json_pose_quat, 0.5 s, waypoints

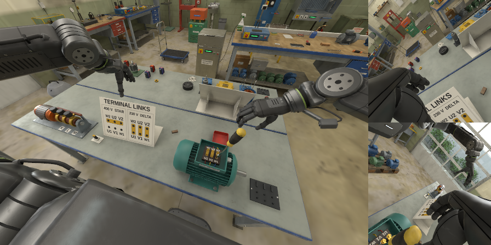R 438 -95 483, 0 21 -98, -25 95 20, 50, tips 13 8 104, 18 71 105, 4 71 105, -10 71 102, -23 73 92. L 443 370 528, 0 0 -100, -98 -21 0, 81, tips 13 10 103, 18 -89 104, 3 -90 105, -11 -90 102, -24 -88 86. Base. Camera 126 26 802, 61 21 -77, 33 -94 0
{"right": {"position": [0.438, -0.095, 0.483], "rotation": [0.012, -0.123, 0.987, 0.104], "gripper": 0.050, "thumb": [0.013, 0.008, 0.104], "index": [0.018, 0.071, 0.105], "middle": [0.004, 0.071, 0.105], "ring": [-0.010, 0.071, 0.102], "little": [-0.023, 0.073, 0.092]}, "left": {"position": [0.443, 0.370, 0.528], "rotation": [0.001, 0.777, -0.629, 0.000], "gripper": 0.081, "thumb": [0.013, 0.010, 0.103], "index": [0.018, -0.089, 0.104], "middle": [0.003, -0.090, 0.105], "ring": [-0.011, -0.090, 0.102], "little": [-0.024, -0.088, 0.086]}, "base": [0.000, 0.000, 0.000]}

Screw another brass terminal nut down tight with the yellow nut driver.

{"right": {"position": [0.431, -0.076, 0.391], "rotation": [0.011, -0.123, 0.987, 0.103]}}
